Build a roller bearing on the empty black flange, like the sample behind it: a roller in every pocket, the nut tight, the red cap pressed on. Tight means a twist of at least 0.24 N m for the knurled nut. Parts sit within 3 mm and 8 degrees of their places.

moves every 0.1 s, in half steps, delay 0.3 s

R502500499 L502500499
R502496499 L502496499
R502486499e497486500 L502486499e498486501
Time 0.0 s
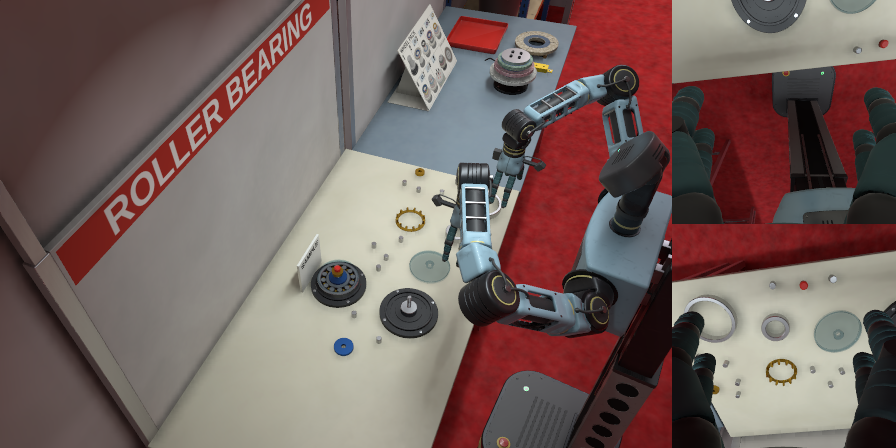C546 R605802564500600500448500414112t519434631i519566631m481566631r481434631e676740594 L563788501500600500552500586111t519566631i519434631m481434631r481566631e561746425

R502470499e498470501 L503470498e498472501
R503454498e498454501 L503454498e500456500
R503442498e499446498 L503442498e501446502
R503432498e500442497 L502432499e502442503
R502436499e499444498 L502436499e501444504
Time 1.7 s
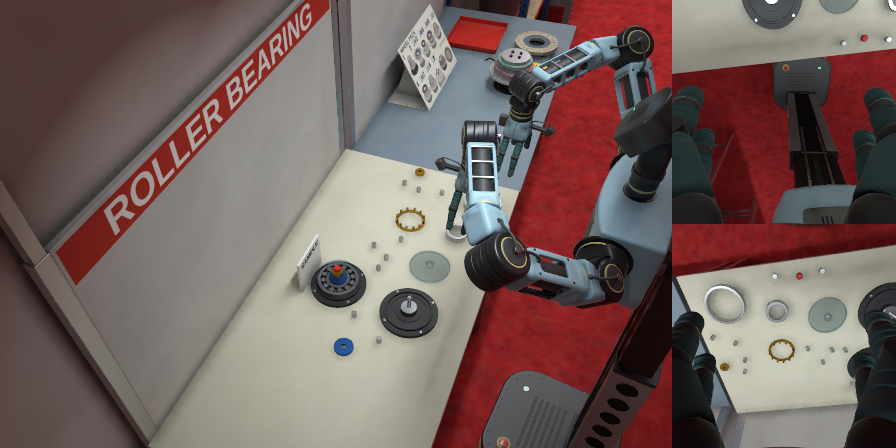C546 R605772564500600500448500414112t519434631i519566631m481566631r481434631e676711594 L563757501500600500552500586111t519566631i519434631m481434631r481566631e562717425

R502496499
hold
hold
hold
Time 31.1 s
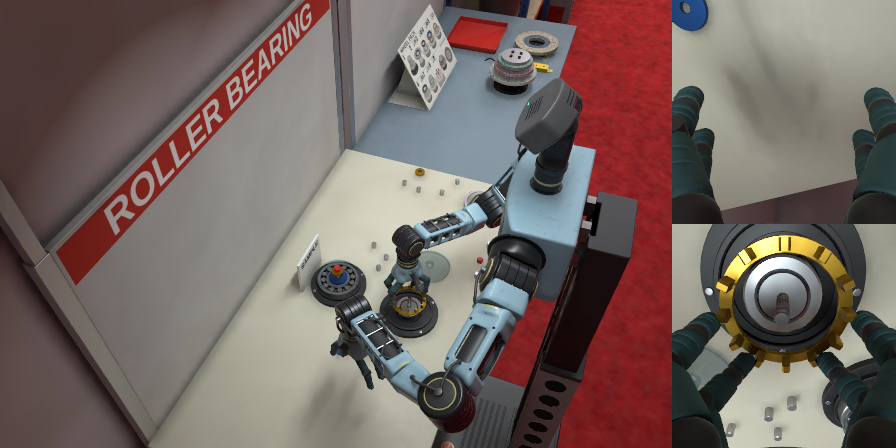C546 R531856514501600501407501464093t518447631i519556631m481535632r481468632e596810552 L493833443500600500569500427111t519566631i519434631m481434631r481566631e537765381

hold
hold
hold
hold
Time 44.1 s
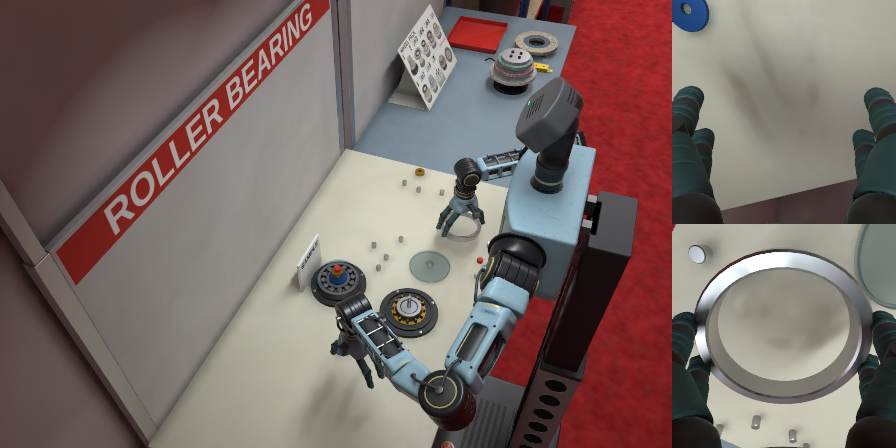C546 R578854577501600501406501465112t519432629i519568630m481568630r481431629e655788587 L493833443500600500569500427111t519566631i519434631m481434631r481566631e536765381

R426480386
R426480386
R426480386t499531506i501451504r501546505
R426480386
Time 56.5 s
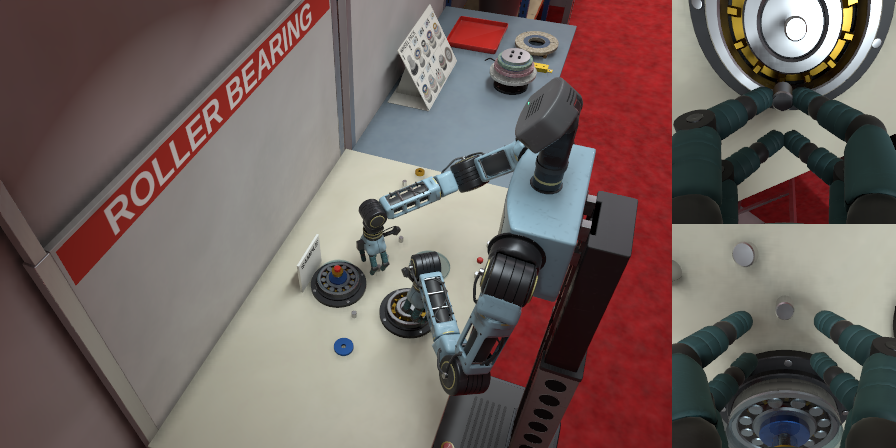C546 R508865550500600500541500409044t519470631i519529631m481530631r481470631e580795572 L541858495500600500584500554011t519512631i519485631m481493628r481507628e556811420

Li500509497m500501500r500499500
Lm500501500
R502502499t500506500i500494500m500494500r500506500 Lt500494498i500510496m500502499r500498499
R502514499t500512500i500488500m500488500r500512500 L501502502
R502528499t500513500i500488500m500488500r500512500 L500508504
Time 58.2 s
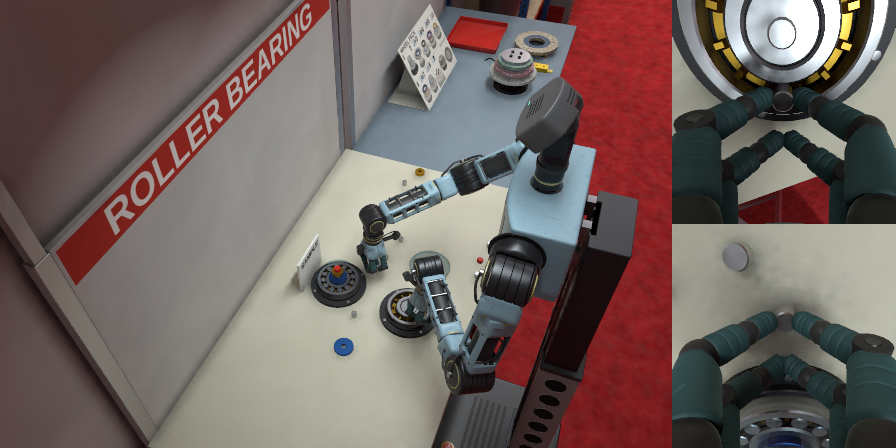C546 R508871550500600500540500409009t519488630i519513630m481505627r481495627e579795569 L542864496500600501581500558011t519513631i519486631m481493628r481506628e558812421

R502500499t500515493i500476488m500485491r500515491 Lt500498500i500503499m500501500r500499500
R502498499 L502496499t500501500i500499500m500499500r500501500
R503492501t499514494i500477489m500486492r500514492 Lt500503500i500497500m500497500r500503500
R502484499 L502494499t500505500i500495500m500495500r500505500
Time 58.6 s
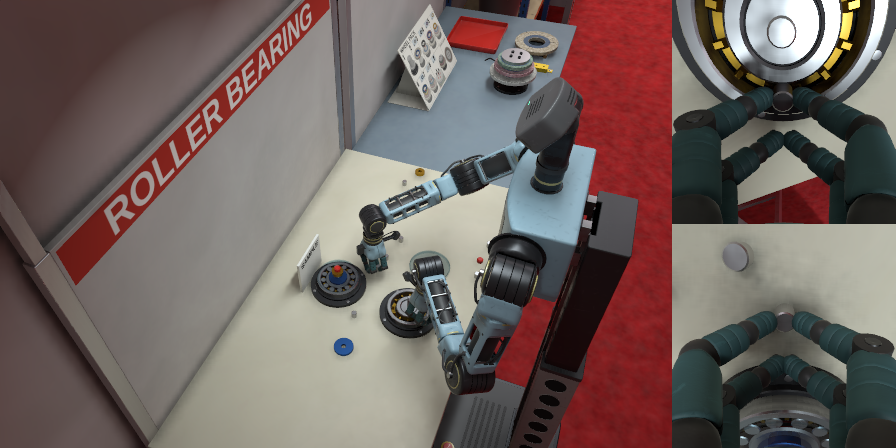C546 R508871550500600500541500409010t519488630i519513630m481505628r481495628e579795569 L542864496500600501581500558011t519513631i519485631m481493628r481507628e558812421

R502480499500512500500 L502490499t500518500i500483500m500482502r500518502
R504478498500524500500t500514494 L502482499t500515500i500487500m500481502r500519502
R505474498500536500500i500477489m500487493r500513492 L502466499i500491500m500484502r500516502
R505468496500544500500t501513494i500478489r500513493 L500452500m500491501r500509501
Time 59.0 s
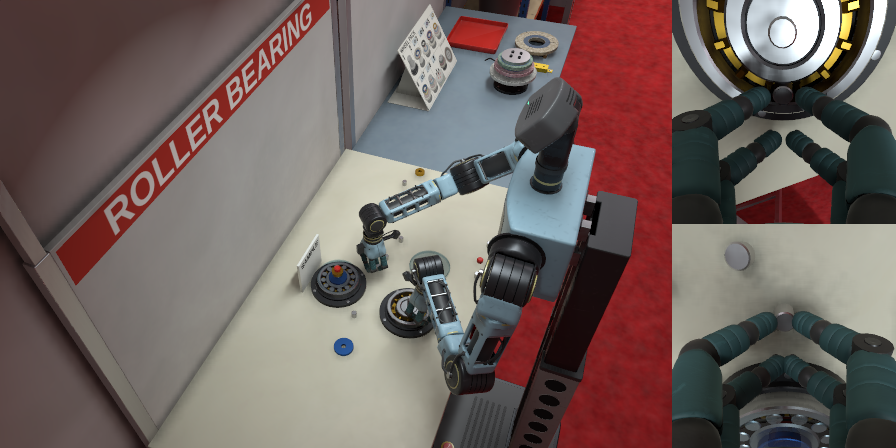C546 R508869550500600500540500408010t518488630i519514630m481505628r481495628e580795570 L542863496500600501581500558019t519517631i519481631m481489628r481510628e558812421

R506464493500546500500 L496436502498504501500r500505501
R509462490500548500500 L486428502497508499500e469496520
R515464485500548500500 L450440506497512499500m500498500
R519468483500548500500 L413462512498514501500t500499500
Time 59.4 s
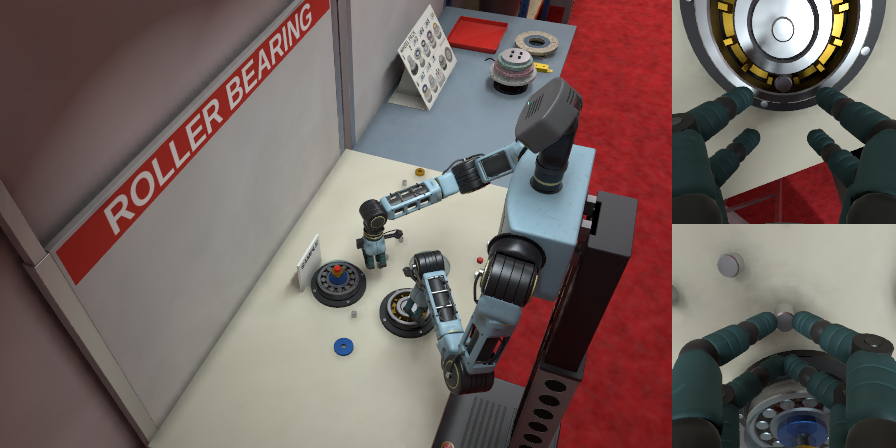C546 R509866550500600500524500403010t518488630i519514630m481505628r481495628e581796571 L542858496500600501581500558044t519530631i519470631m481473631r481527631e558812421

R522472480500548500500 L387492517498514501500
R522476475500548500500 L375514520500514500500
R525480472500548500500 L373528519500514500500
R527482471500548500500 L373534519501514502500
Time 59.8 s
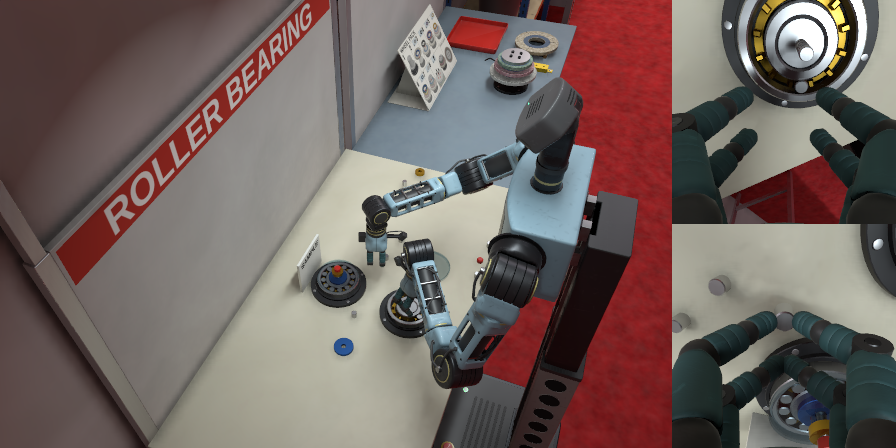C546 R511859548499600500492500400010t519488630i519514630m481505628r481495628e583797572 L533848498500600500585500552044t519530631i519470631m481470631r481530631e551811425

R528486470499548498500 L378538516501512502500
R528486470499548498500 L386540515503512501500
R528488470500548500500 L407544512503512501500
R528488468500548500500 L430550509502514504500
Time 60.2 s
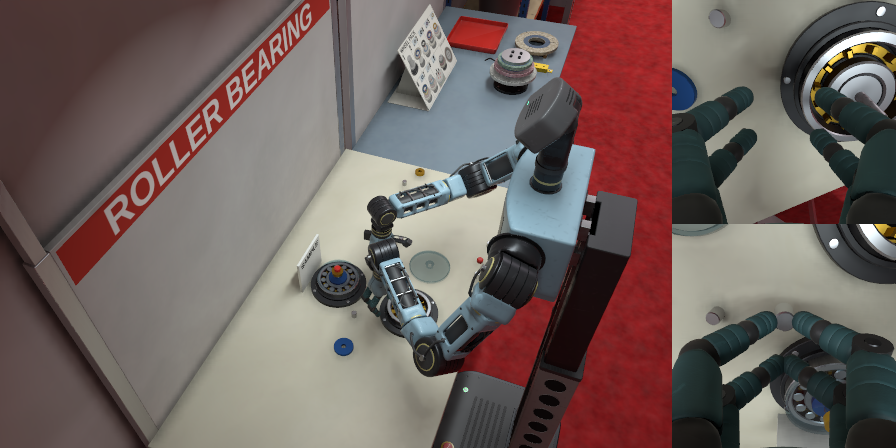C546 R515856543499600501464500407010t519488630i519514630m481505628r481495628e586800571 L511853501501600499589500545043t519530631i519470631m481470631r481530631e542807431

R528488470500548500500 L459548505502512504500
R528488468500548500500 L478542501502510504500
R528490470500548500500 L494528501
R528488470500548500500 L500514500
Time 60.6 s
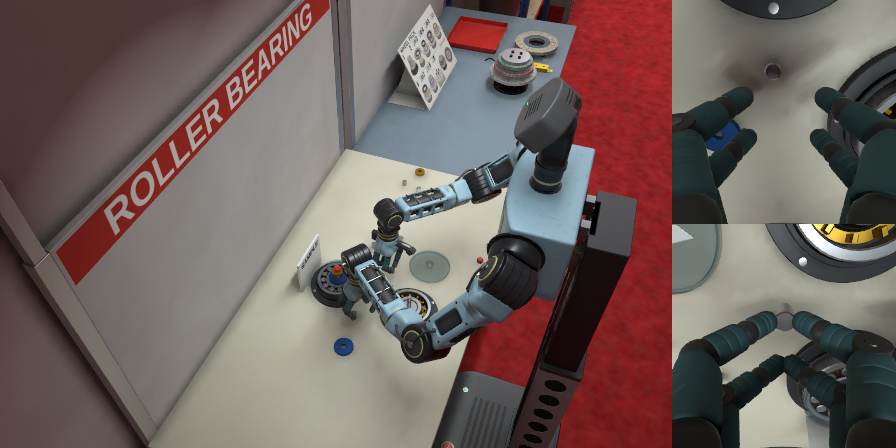C546 R519854538500600500439500421010t519488630i519514630m481505628r481495628e589803568 L495861504501600499592499538043t519530631i519470631m481470631r481530631e535804438

R528488470499548498500
R528488470499548498500
R526490469500548500500
R527490471500548500500
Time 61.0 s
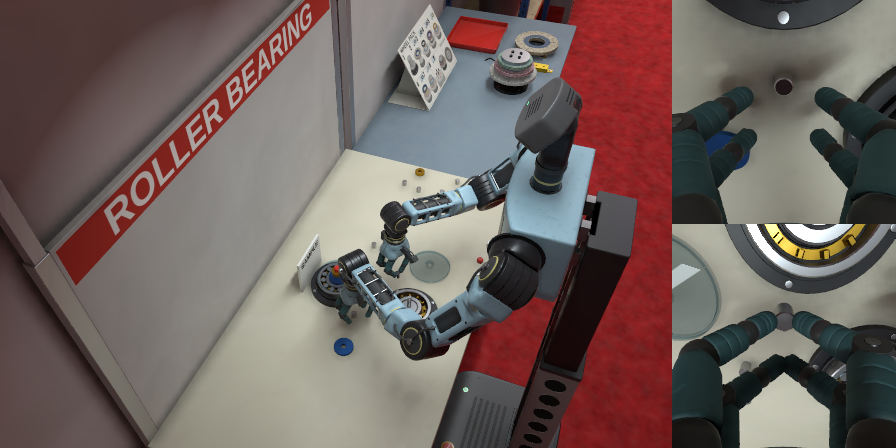C546 R523852533499600500419500441010t519488630i519514630m481505628r481495628e593806564 L494865504500600500594500535043t519530631i519470631m481470631r481530631e535803440

R528488468500546500500
R528488470500548500500
R528488470500548500500
R528488470500548500500
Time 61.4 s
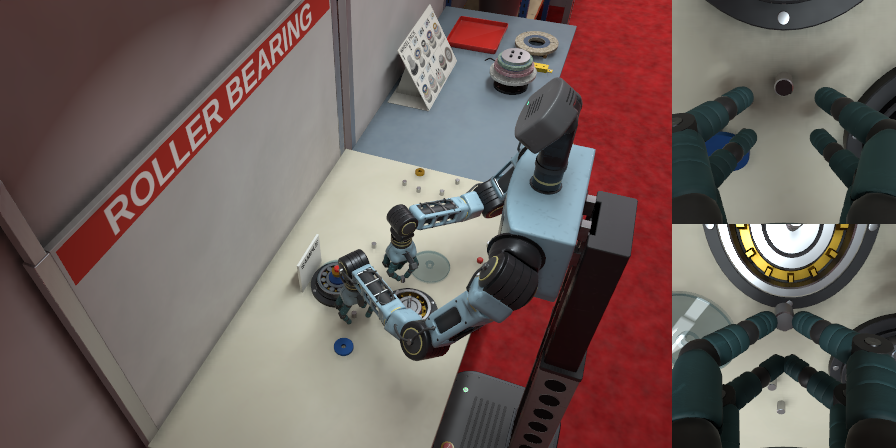C546 R528850528500600500406500466010t519488630i519514630m481505628r481495628e596809560 L493866504500600500594500535043t519530631i519470631m481470631r481530631e535803439

R528488470500548500500
R528488468500548500500
R528490470500548500500
R528488470500548500500
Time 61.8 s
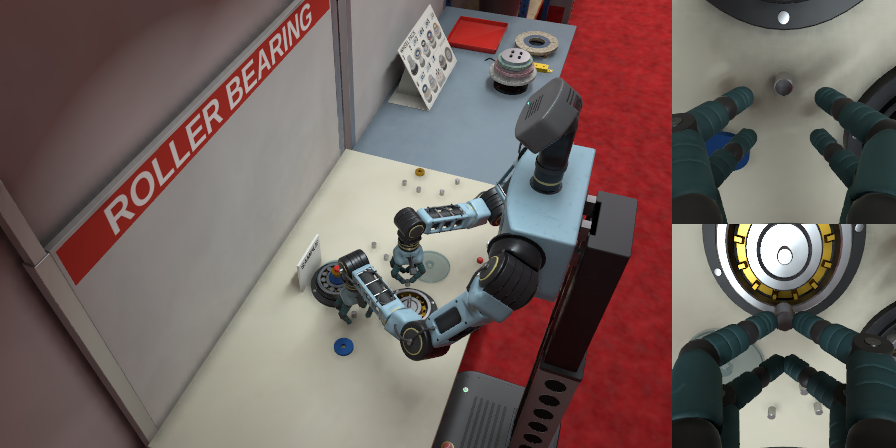C546 R532848523500600500400500494010t519488630i519514630m481505628r481495628e600811554 L494866504500600500594500535043t519530631i519470631m481470631r481530631e535803439

R528488470500548500500
R528488470500548500500t499513495i501477489
R528490470500548500500
R528490470500548500500
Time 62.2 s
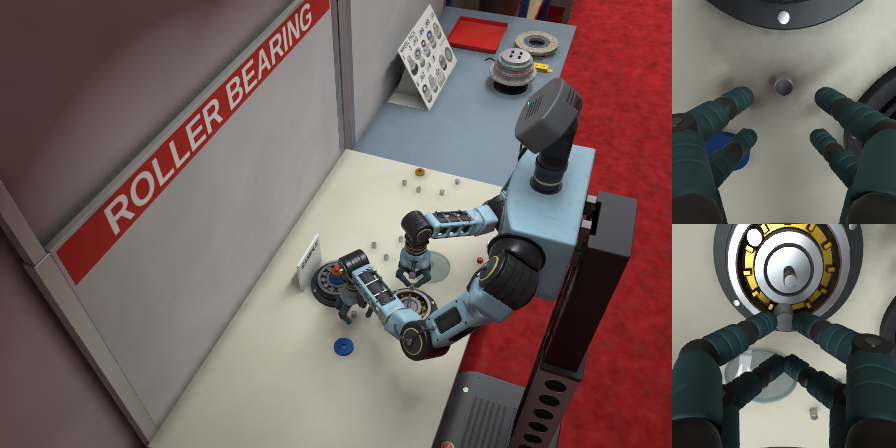C546 R537846518500600500403500522010t519488630i519514630m481505628r481495628e604813548 L493866504500600500594500535043t519530631i519470631m481470631r481530631e535803439

R527490471500548500500
R528492468500548500500t500512495i501479490m500488494r500512494
R528498470500546500500m500489494r500511494
R528506470500546500500i501480490
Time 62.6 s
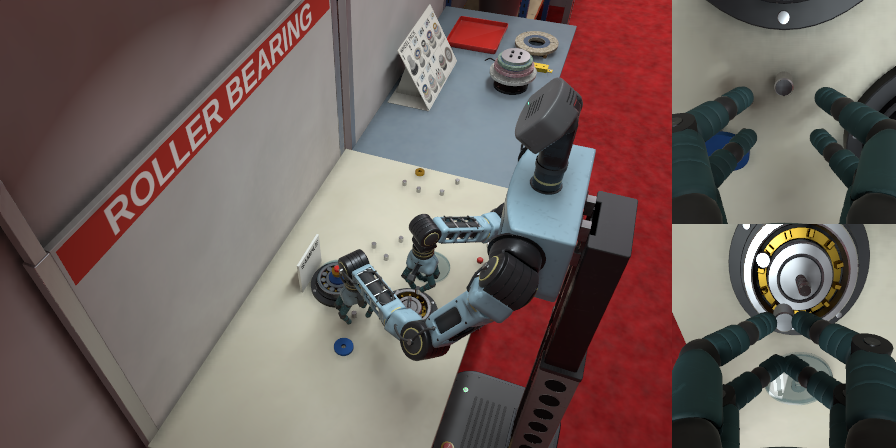C546 R541845513500600500411499546010t518488630i519513630m481505628r481495628e608814541 L493866504500600500594500535043t519530631i519470631m481470631r481530631e535803439

R526514474500548500500t501511496i500481491m500490495r500510495
R523522477500548500500e526498475
R516530482500548500500e525498482
R512536488500548500500m500491495e522498486
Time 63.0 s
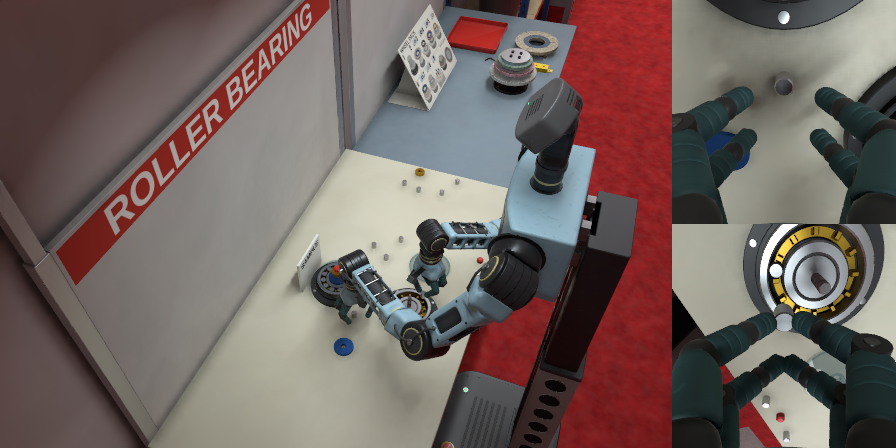C546 R545844508500600500427500568010t518487630i519513630m481506628r481494628e612814535 L493866504500600500594500535043t519530631i519470631m481470631r481530631e535803439

R508538494498548501500t500509496i500487494m500490495r500511495e518498490
R505538498498548501500t500494502i500508504m500507503r500493503e516500493
R504536498500546500500e512500497
R504526498501532502500m500506503e506500499
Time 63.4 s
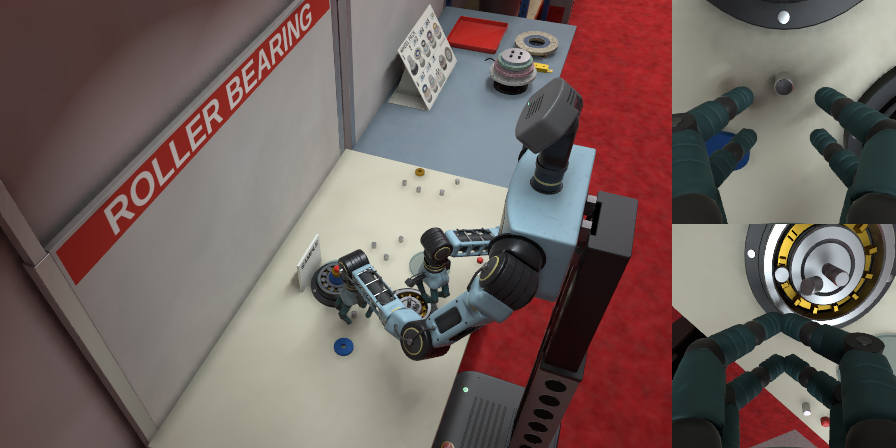C546 R548850505500600500453500588000t519493628i519504627m481506628r481494628e617814531 L493866504500600500594500535043t519530631i519470631m481470631r481530631e535803440

R502512499501518502500
R503504501t500500501
R503500501
hold
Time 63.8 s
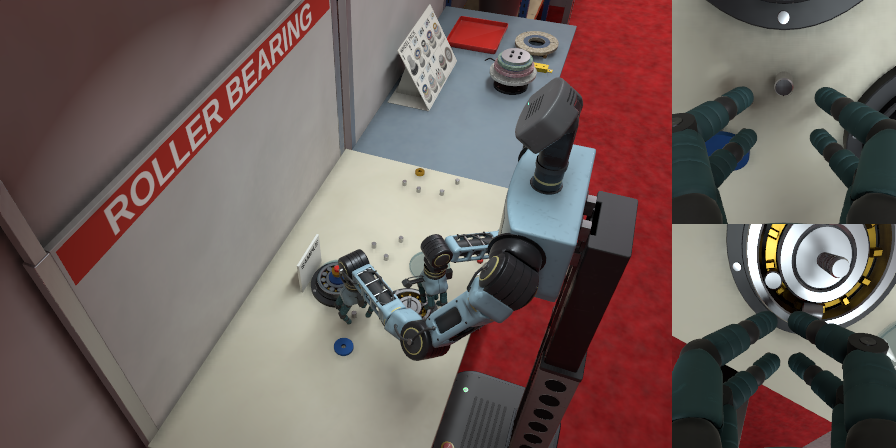C546 R548856504500600500475500597008t519488630i519511630m481512631r481488631e619814530 L493866504500600500594500535043t519530631i519470631m481470631r481530631e535803440

Rt500497500i500503500m500503500r500497500
R503502512500504500500t500487500i500513500m500513500r500487500
R504508529500510500500
R504512540500514500500
R504512540500516500500
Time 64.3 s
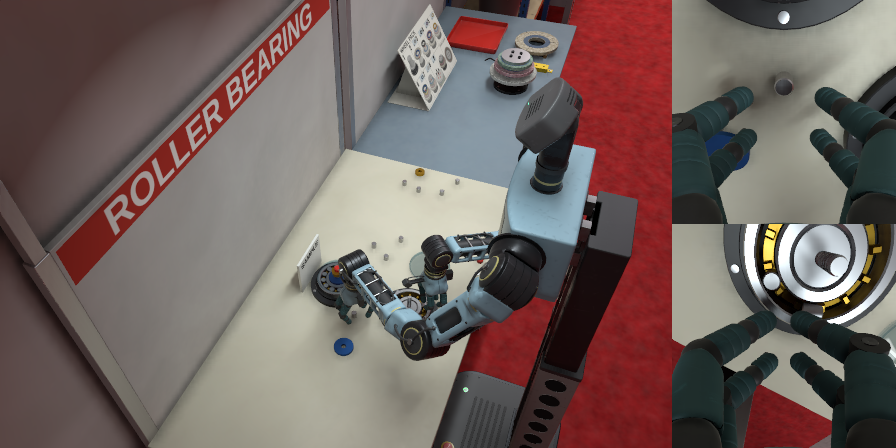C546 R548856504500600500477500597011t519486631i519513631m481514631r481486631e619814530 L493866504500600500594500535043t519530631i519470631m481470631r481530631e535803440

R504508529
R504504514500506500500
R502500505
hold
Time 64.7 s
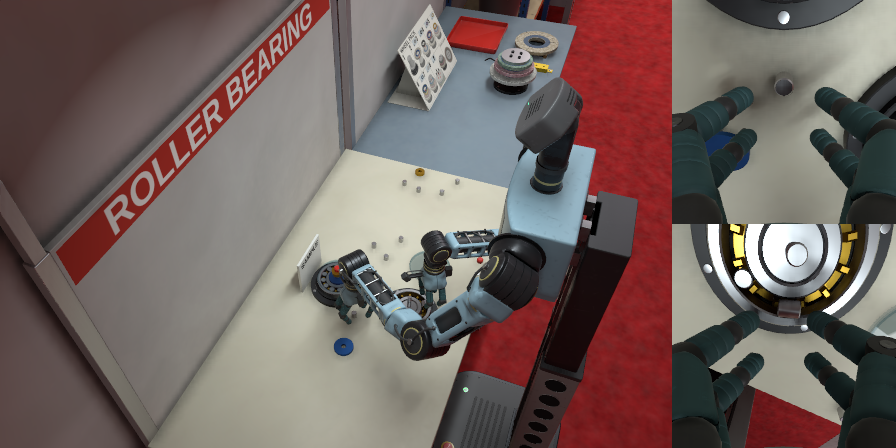C546 R548857510500600500483500599033t519475631i519524631m481525631r481475631e621814531 L493866504500600500594500535043t519530631i519470631m481470631r481530631e535803440

hold
R503510497500506500500t500501500m500499500
R502520495500510500500t500509498i500487497m500486497r500513497
R502526495500510500500t500504500i500496500m500496500r500504500
R503524497t500511496i500484495m500483494r500516495
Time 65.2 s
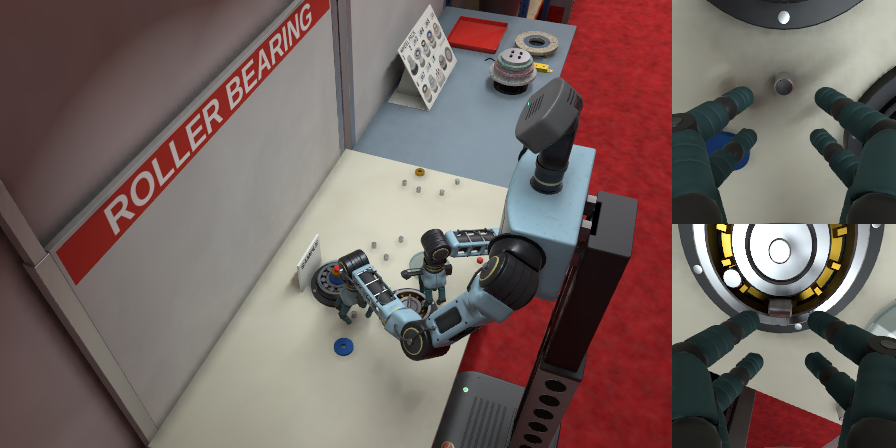C546 R549858512500600500486500599034t519475631i519525631m481525631r481475631e622814532 L493866504500600500594500535043t519530631i519470631m481470631r481530631e535803440

R504520498t500499501i500503501m500503501r500498501
R502514499
R503510501i500507503
R503506501
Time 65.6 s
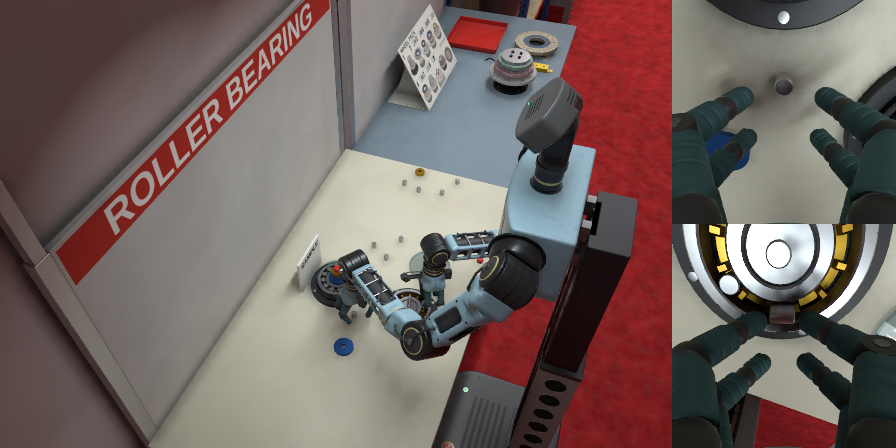C546 R549862511500600500491500600020t519481630i519517629m481517630r481482630e622814531 L494866504500600500594500535043t519530631i519470631m481470631r481530631e535803440

R503504501r500498501
R502502499
hold
hold
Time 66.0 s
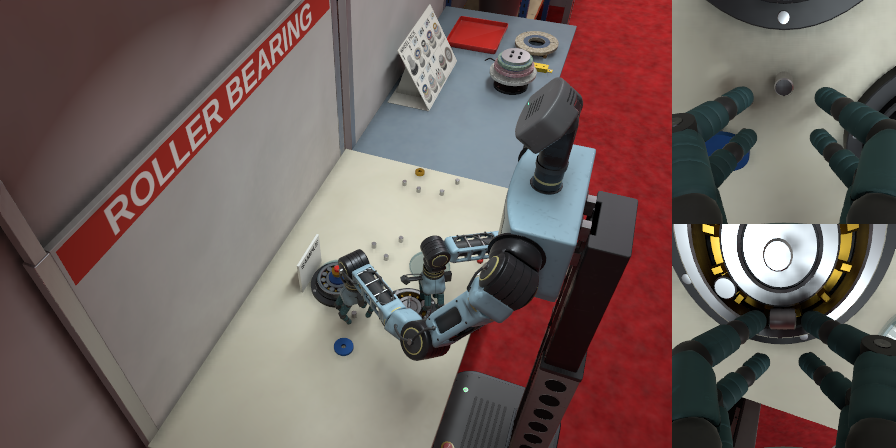C546 R549864511500600500491500600025t519480631i519521631m481520631r481480630e622814531 L493866504500600500594500535043t519530631i519470631m481470631r481530631e535803440

hold
Rt500505500i500495500m500495500r500505500
hold
Rt500506500i500495500r500505500
Rt500501500i500495500m500495500r500505500
Ri500499500m500495500r500505500
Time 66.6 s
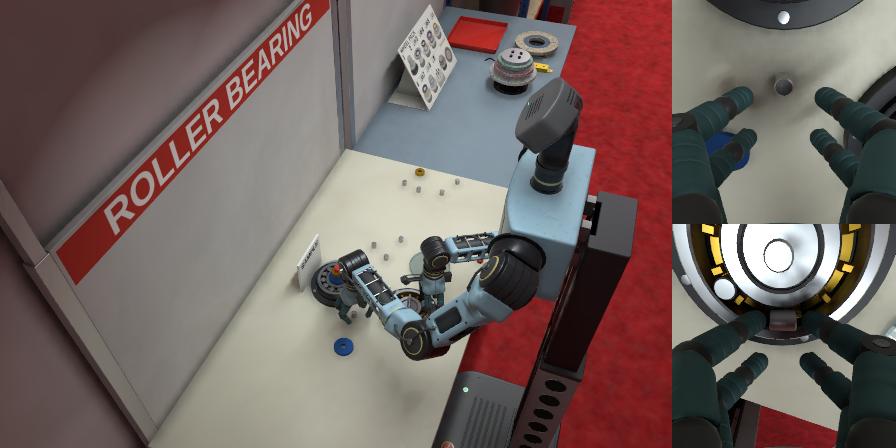C546 R549864511500600500491500600024t519480631i519520631m481520631r481480631e622814531 L493866504500600500594500535043t519530631i519470631m481470631r481530631e535803440

Rr500505500
Rm500495500r500505500
Rm500495500r500505500
Rr500505500
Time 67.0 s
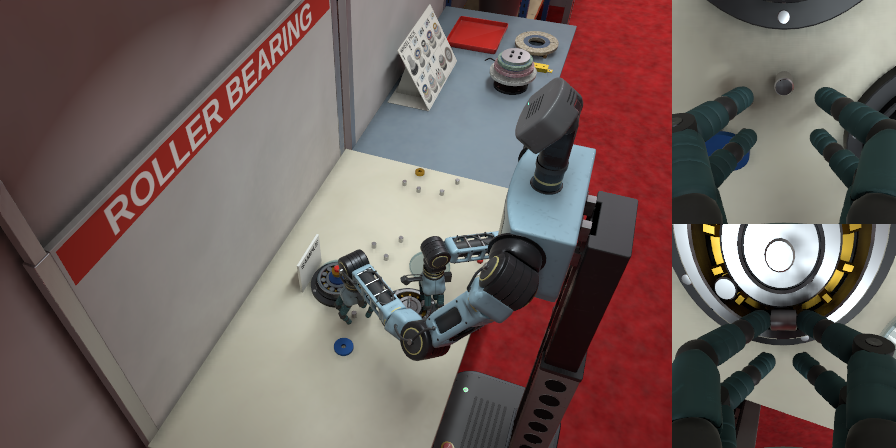C546 R549864511500600500491500600018t519483632i519517632m481514631r481486631e622814531 L493866504500600500594500535043t519530631i519470631m481470631r481530631e535803440

Rm500495500r500505500
R503498501t500502499i500498499m500497500r500503500
R503496501t500507498i500491497m500494497r500507497
R503492501t500511496i500483494m500487493r500513493
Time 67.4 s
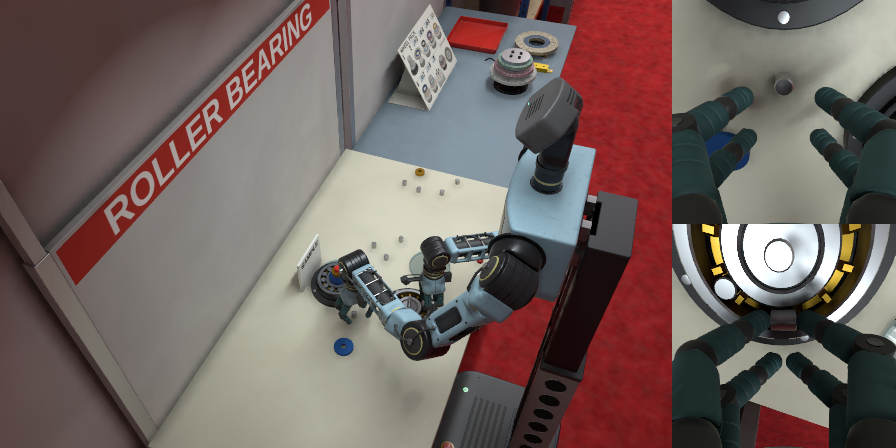C546 R549864511500600500491500600018t519483632i519517632m481509631r481491631e622814531 L493866504500600500594500535043t519530631i519470631m481470631r481530631e535803440

R502486499t500514495i500478491m500483490r500518490
R505478507500502500500r500517490
R510472522500506500500m500483491
R519476548500508500500
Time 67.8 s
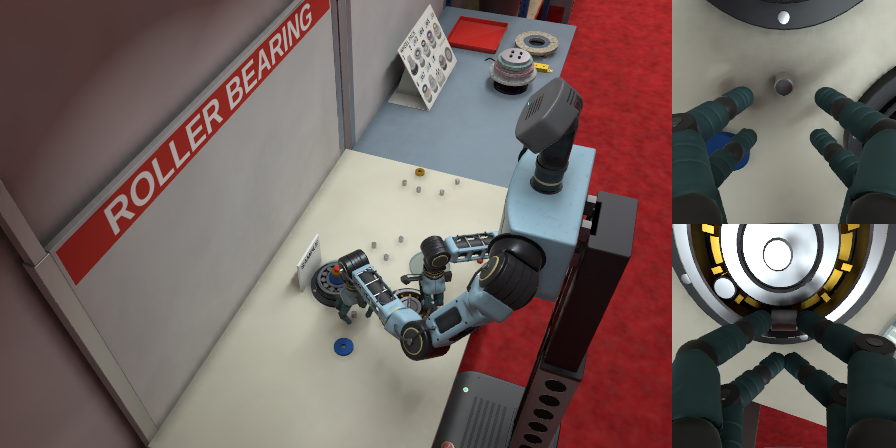C546 R549864511500600500491500600016t519484631i519516631m481506630r481494631e622814531 L493866504500600500594500535043t519530631i519470631m481470631r481530631e535803440

R528486575500510500500t500513495
R540498601500510500500e544502546
R546504615500512500500e552500554
R548508625502512499500
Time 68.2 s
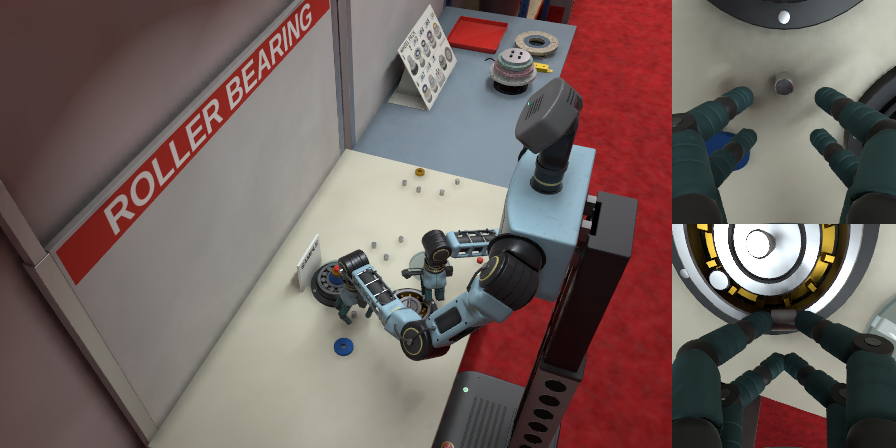C546 R550860514500600500493500600015t519485631i519515631m481505630r481495630e624814532 L493866504500600500594500535043t519530631i519470631m481470631r481530631e535803440

R550510629502512499500
R550510629502512499500
R549510627502512499500
R549510627502512499500
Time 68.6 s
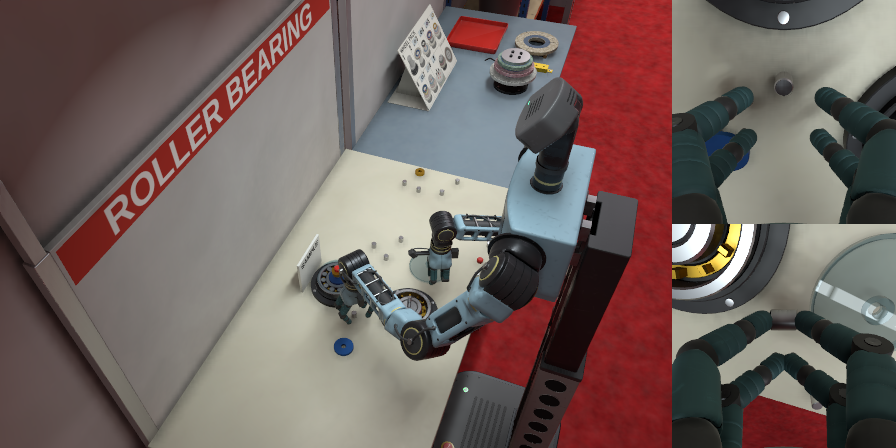C546 R557860532500600499500501600015t519485631i519515631m481505630r481495630e632814540 L494866504500600500594500535043t519530631i519470631m481470631r481530631e535803440

R551510626502510499500e541484548
R548510625503510501500
R548510621503512501500
R541510609502512499500
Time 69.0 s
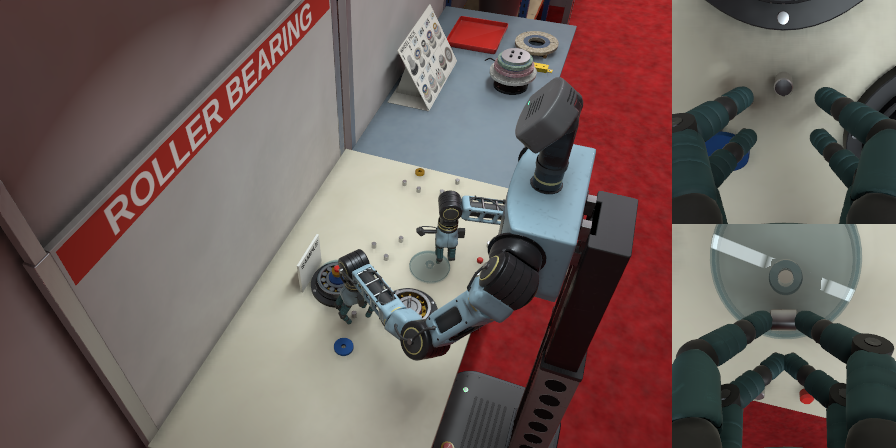C546 R565862554500600499507501600015t519485631i519515631m481505630r481495630e641812547 L494866504500600500594500535043t519530631i519470631m481470631r481530631e535803440

R538512592502512499500
R529516570502510499500
R521522548502508499500
R512526527500506500500
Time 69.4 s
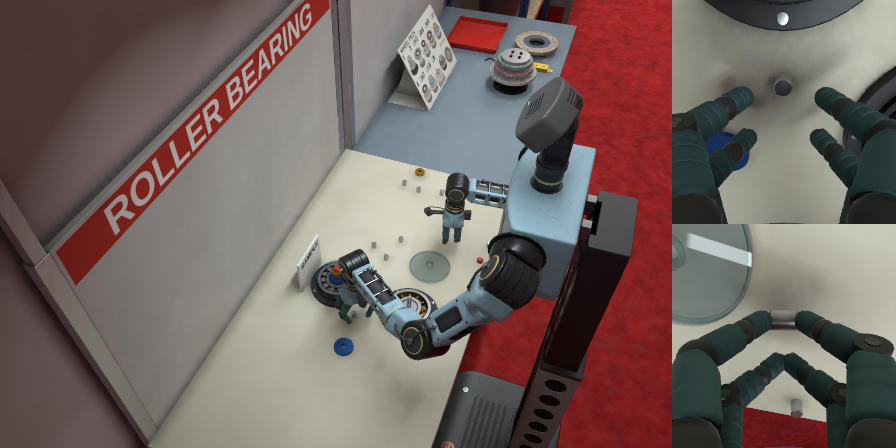C546 R573864575500600499514501599015t519485631i519515631m481505630r481495630e646809554 L494865504500600500594500535043t519530631i519470631m481470631r481530631e535803440

R505526511
R503522503
R502518499
R501512497503500501500
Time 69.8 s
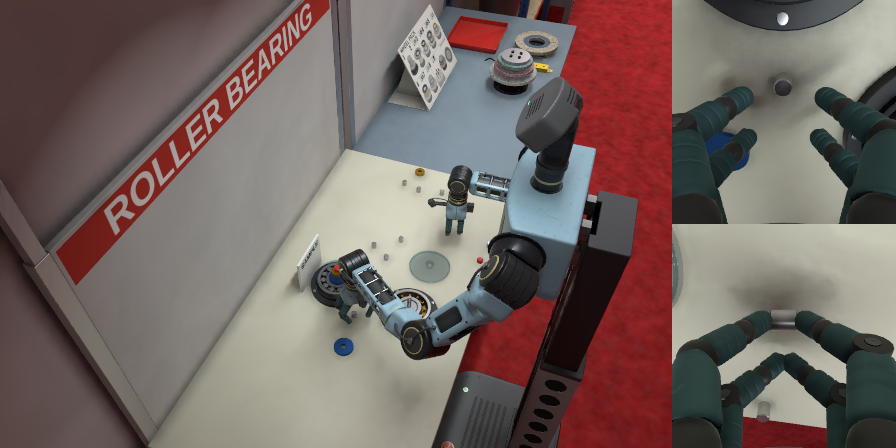C546 R576868585500600499519501598015t519485631i519515631m481505630r481495630e647809556 L494865504500600500594500535043t519530631i519470631m481470631r481530631e535803440

hold
R501502497
hold
hold
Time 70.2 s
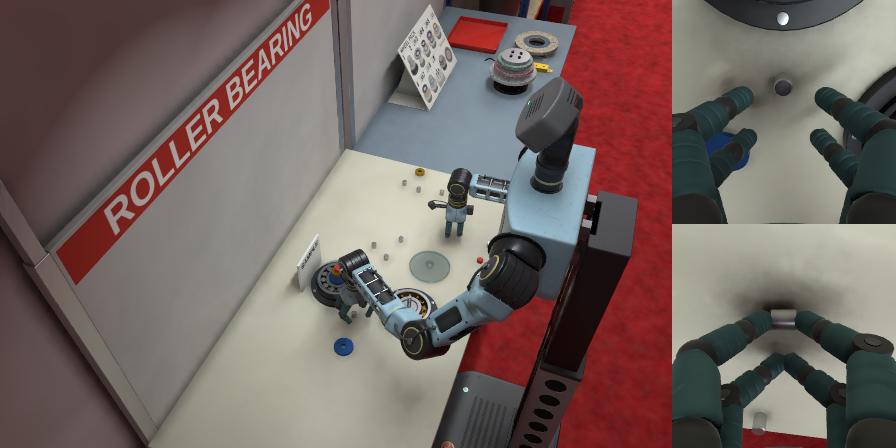C546 R577871586500600499520501598015t519485631i519515631m481505630r481495630e647809556 L494866504500600500594500535043t519530631i519470631m481470631r481530631e535803440

hold
hold
R500500496
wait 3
Rt500510496i500484493m500488493r500513493
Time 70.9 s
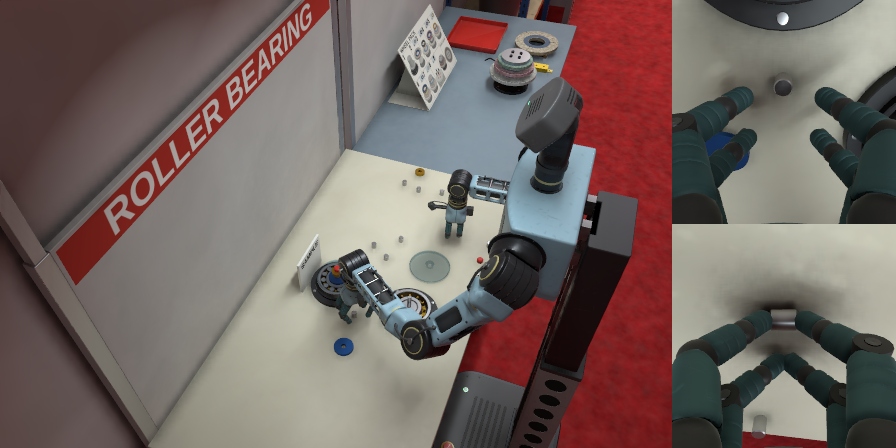C546 R576872586500600500520500598015t519485631i519515631m481505630r481495630e647809556 L494866504500600500594500535043t519530631i519470631m481470631r481530631e535803440

Rt500503499i500494498m500496498r500504498
Rt500499500i500501500m500501500r500499500
R502500499t500497500i500503500m500503500r500497500
Rt500495500i500505500m500505500r500495500
Rt500486499i500514499m500518500r500481500
Rt500489500i500510500m500518501
Rt500495500i500506500
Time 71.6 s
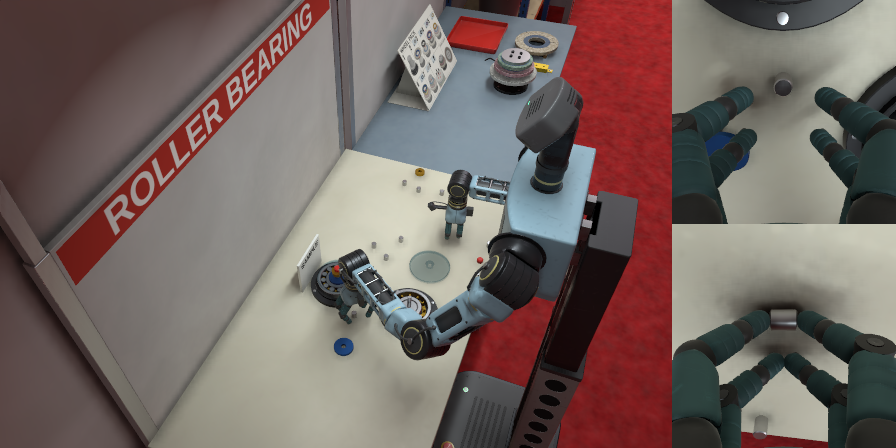C546 R576872585500600500520500598019t519483631i519517631m481507630r481493631e647809555 L494865504500600500594500535043t519530631i519470631m481470631r481530631e535803440

Rr500493500
hold
Rm500502500
hold
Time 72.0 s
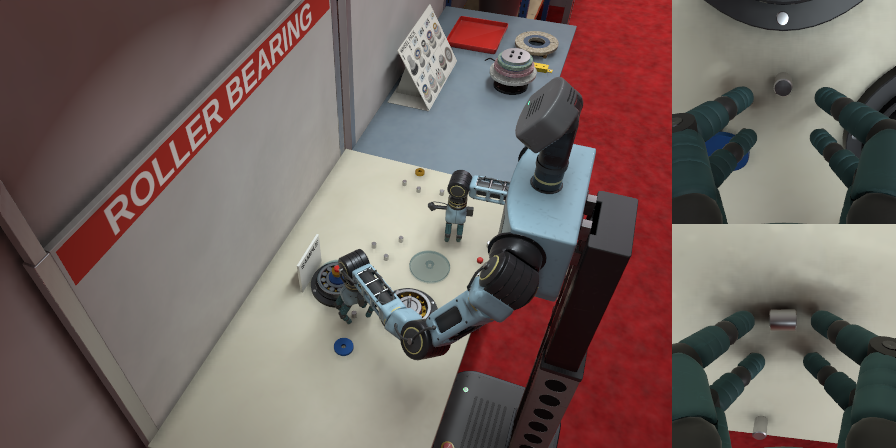C546 R576872585500600500520500598040t519472631i519527631m481525631r481475631e647809555 L494865504500600500594500535043t519530631i519470631m481470631r481530631e535803440

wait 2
R501496497
R501490497
R501482497
R502468499
R502460499
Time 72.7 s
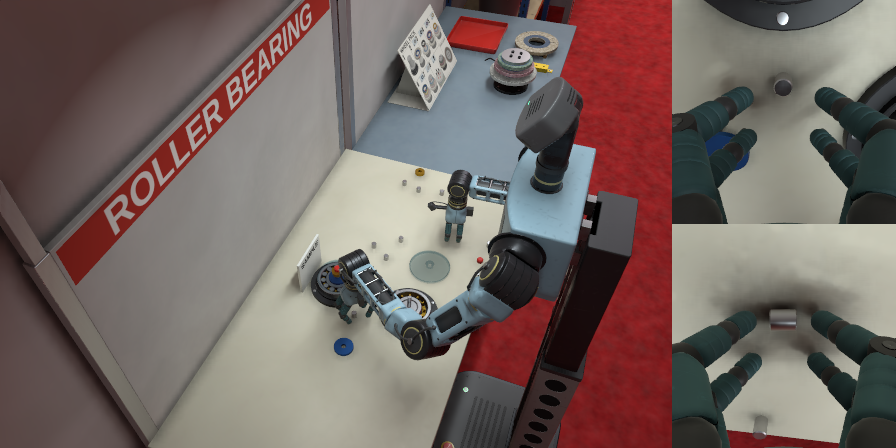C546 R576872585500600500520500598039t519473631i519527631m481527631r481474631e647809555 L494866504500600500594500535043t519530631i519470631m481470631r481530631e535803440

R502468499
R501482497
hold
hold
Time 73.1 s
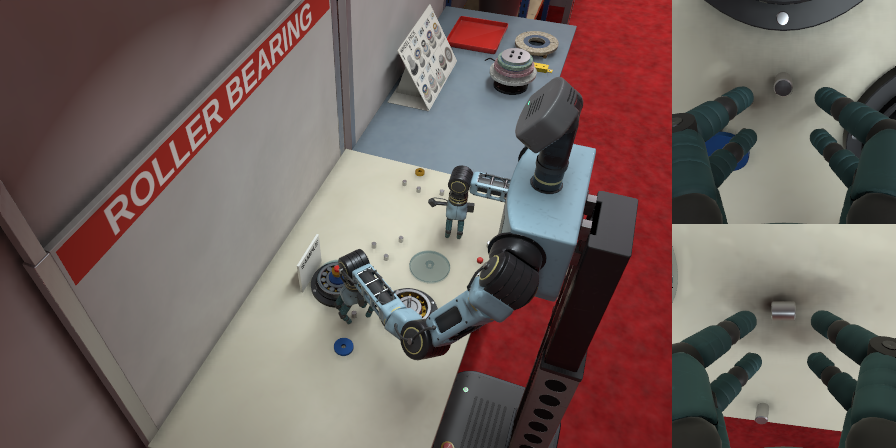C546 R576866585500600500519500598039t519473631i519527631m481527631r481474631e647809556 L494866504500600500594500535043t519530631i519470631m481470631r481530631e535803440

hold
R502496499501490506500
R502492499501482513500
R504488498502472519500
R504486498501468523500e543476509
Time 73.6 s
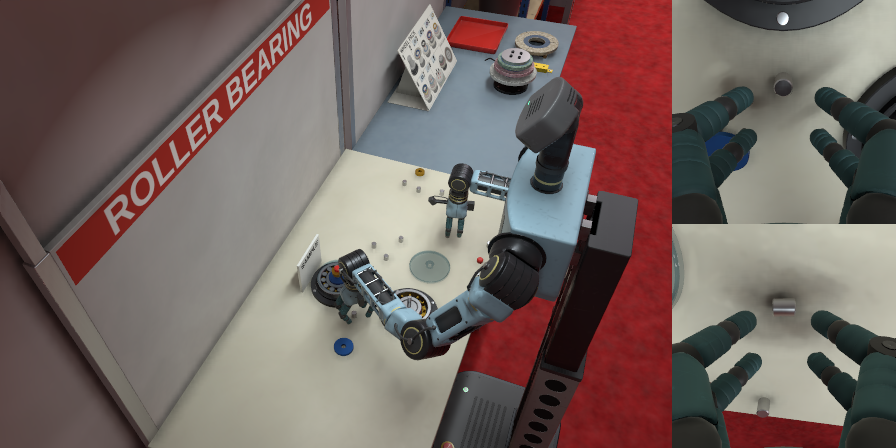C546 R576865585500600500519500598039t519473631i519527631m481527631r481474631e647808556 L494866504500600500594500535043t519530631i519470631m481470631r481530631e535803440

R504484498501466523500
R503482501500464524500
R503482501498464525500
R502482499496464526500
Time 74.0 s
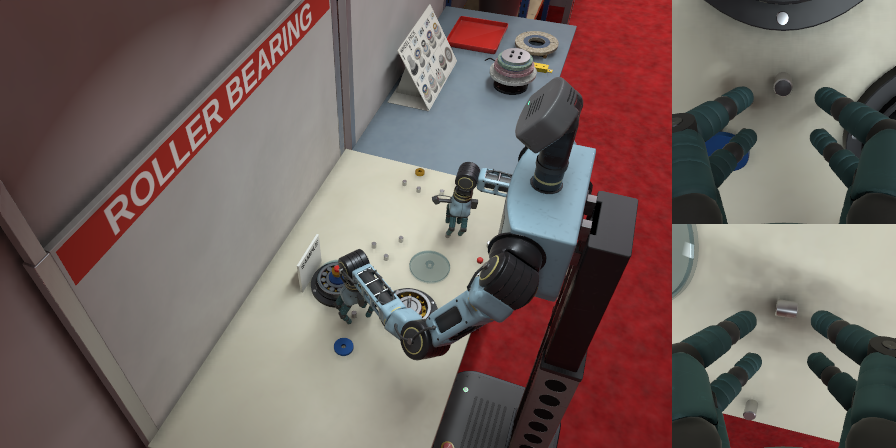C546 R576863585489599500503500600039t519473631i519527631m481527631r481474631e653806556 L494866504500600500594500535043t519530631i519470631m481470631r481530631e535803440

R502482499496466526500
R502482499496466526500
R503482501493466525500
R501482502493464523500
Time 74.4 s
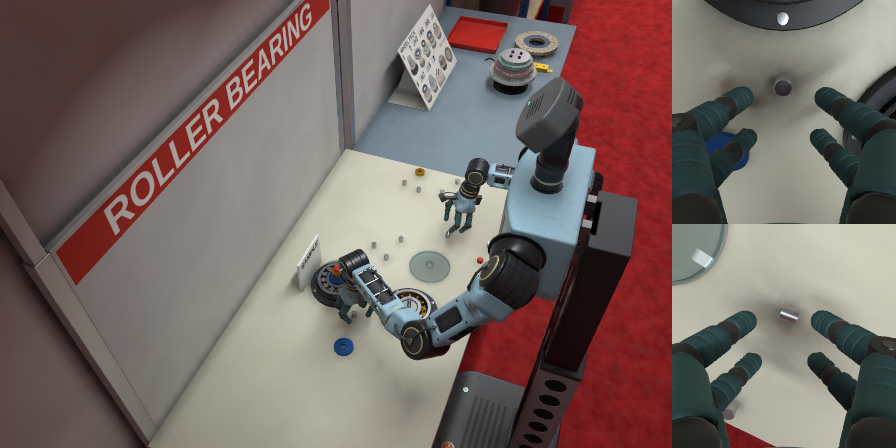C546 R576860585475597495482501598039t519473631i519527631m481527631r481474631e660801558 L494866504500600500594500535043t519530631i519470631m481470631r481530631e535803440

R500484500491464524500
R498484501490464522500
R495484502488466523500
R493486503487464521500
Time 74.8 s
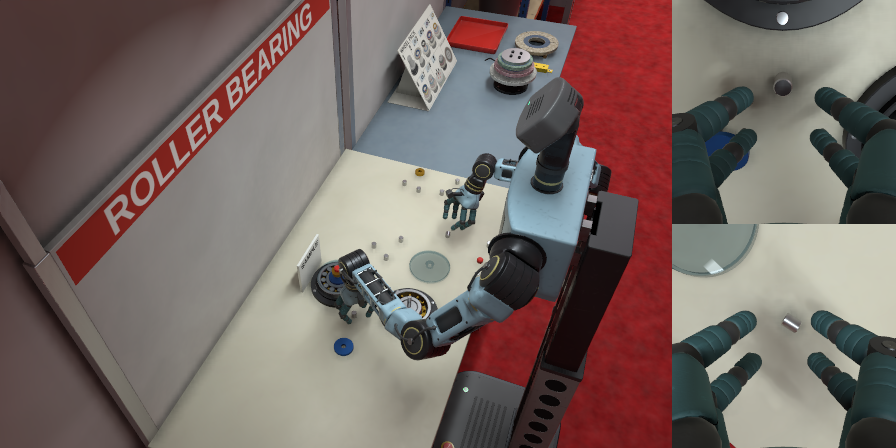C546 R576857585464592485462500593039t519473631i519527631m481527631r481473631e664797560 L494865504500600500594500535043t519530631i519470631m481470631r481530631e535803440

R489492505485464522500
R488498503485464520500
R488506503485466520500
R490512502484466518500
